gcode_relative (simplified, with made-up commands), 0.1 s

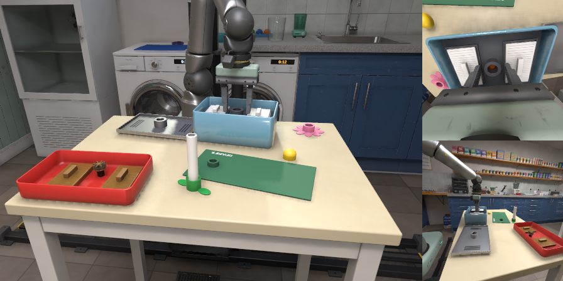R 399 176 84, 0 0 -100, -13 -99 0, 54. Camera 1230 224 360, -90 -13 -41, -14 99 -1

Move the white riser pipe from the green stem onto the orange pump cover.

G91 G1 X2.0 Y-0.3 Z4.9
